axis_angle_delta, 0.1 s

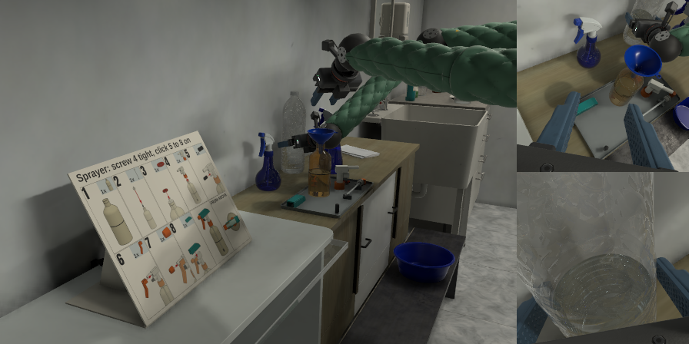R 1057 -15 111, 85 -44 -30, -46 -89 0, 100. L 780 394 341, 57 -51 -64, -67 -74 0, 46. Base. Camera 279 1684 535, 46 -84 -28, -88 -48 0

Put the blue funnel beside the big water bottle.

right position: -0.1 0.0 0.1; rotation: -0.40 -0.91 0.06 0.1
left position: -0.1 0.0 0.1; rotation: -0.63 0.77 -0.13 0.1
base: 0.0 0.0 0.0
